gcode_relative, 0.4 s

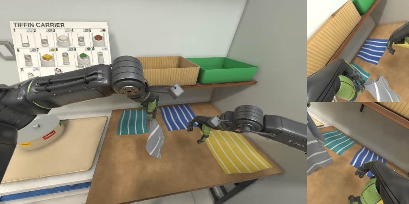R 385 -254 924, -3 23 -97, 99 14 0, 55, tips 15 12 124, 24 82 125, 7 82 125, -10 40 66, -21 39 59. L 411 -56 1052, 1 0 -100, -88 47 -1, 0, tips 17 -34 124, 24 -46 124, 4 -42 123, -10 -43 56, -22 -41 51. Base. Head -9 34. Camera 109 -15 1325, 81 -12 -57, -15 -99 0

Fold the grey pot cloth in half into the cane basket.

T1 G91 G1 X-0.3 Y13.8 Z-3.6 A6.4 B1.5 C1.1 S61.0
T1 M100 (thumb) -0.3 -2.8 0.0
T1 M100 (index) 0.0 1.9 0.0
T1 M100 (middle) 0.0 1.9 0.0
T2 G91 G1 X-0.4 Y6.4 Z2.1 A-0.3 B0.1 C-9.2 S0.0
